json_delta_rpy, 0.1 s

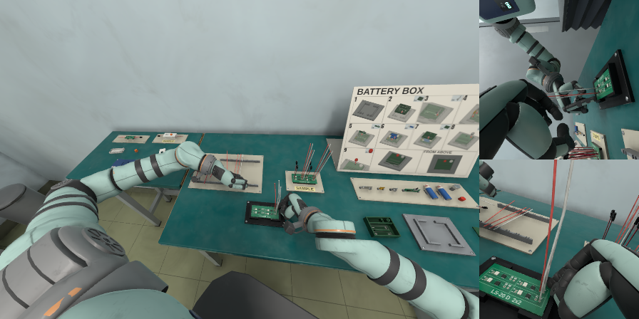R 404 75 25, -10 54 -84, 96 28 7, 0, tips 18 37 68, 14 42 105, 5 37 63. L 410 196 95, 55 -56 -62, 49 82 -31, 1, tips 14 -30 90, 15 -50 92, 5 -36 62. Base. Head 29 39. Camera 163 42 532, 55 37 -75, 47 -88 -9

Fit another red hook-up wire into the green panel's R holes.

{"left": {"position": {"x": 5.7, "y": 10.6, "z": -0.7}, "rotation": {"roll": 1.3, "pitch": 4.6, "yaw": 3.6}}}
